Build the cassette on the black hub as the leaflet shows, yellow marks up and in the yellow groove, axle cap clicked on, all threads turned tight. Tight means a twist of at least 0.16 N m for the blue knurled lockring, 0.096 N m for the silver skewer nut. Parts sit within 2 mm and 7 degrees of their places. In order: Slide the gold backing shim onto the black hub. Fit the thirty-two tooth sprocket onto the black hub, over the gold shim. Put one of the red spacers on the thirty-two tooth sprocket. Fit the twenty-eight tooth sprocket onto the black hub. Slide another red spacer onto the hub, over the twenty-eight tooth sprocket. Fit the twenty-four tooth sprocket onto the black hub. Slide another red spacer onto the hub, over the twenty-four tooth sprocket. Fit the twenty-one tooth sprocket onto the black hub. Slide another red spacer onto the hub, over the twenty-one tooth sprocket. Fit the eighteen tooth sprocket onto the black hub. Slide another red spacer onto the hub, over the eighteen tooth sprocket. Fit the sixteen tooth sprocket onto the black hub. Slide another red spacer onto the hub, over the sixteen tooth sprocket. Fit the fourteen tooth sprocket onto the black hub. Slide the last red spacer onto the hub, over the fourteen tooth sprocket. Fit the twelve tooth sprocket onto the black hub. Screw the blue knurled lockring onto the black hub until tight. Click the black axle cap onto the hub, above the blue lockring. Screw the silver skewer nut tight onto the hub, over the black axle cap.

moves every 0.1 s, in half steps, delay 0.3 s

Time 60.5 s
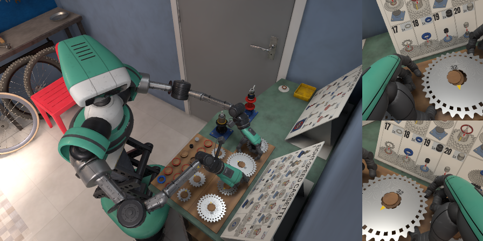C548 R536746382523592531580500441041t515508616i515585618m506544574r490540566l479539559e435708332 L554747409481592466417503556041t517491617i515414618m506456574r491460566l479461560e479711494

hold
Rt497500501 Lt496501500
R500502498
R500500498 L502500502
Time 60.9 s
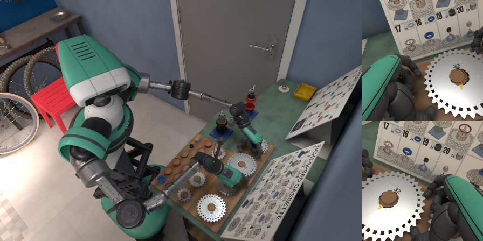C548 R535746381523592531581500441041t515508616i515585618m506544574r490540566l479539559e435708331 L555747410481592466417503556041t516491617i515414618m506456574r491460566l479461560e479711494

R500488498 L502490502
R500474498 L500476500
R500464500t499500500 L498464498t499500500
R498466502t502500500 L498464500t502500500
